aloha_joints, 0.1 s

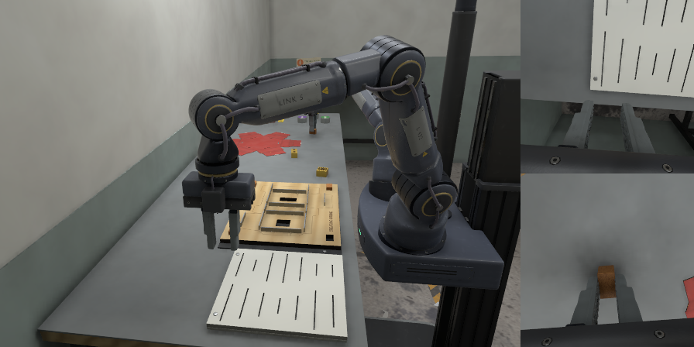R joints 53 44 -14 40 0 79 -43, 347 -731 20, 0 0 -100, 32 95 0, 17. L joints 20 22 -10 67 -14 81 62, 452 497 152, 0 1 -100, -100 0 0, 30. Torso joints 458. Base. Camera 282 1065 512, 16 -91 -37, -99 -17 -3
[0.348, 0.384, -0.182, 1.173, -0.247, 1.419, 1.079, 0.27, 0.929, 0.769, -0.236, 0.706, -0.002, 1.373, -0.745, 0.15, 0.458, 0.000, 0.000, 0.000]

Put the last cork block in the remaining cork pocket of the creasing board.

[0.348, 0.384, -0.182, 1.173, -0.246, 1.418, 1.078, 0.27, 0.876, 0.661, -0.255, 0.825, -0.017, 1.368, -0.679, 0.00, 0.458, 0.000, 0.000, 0.000]
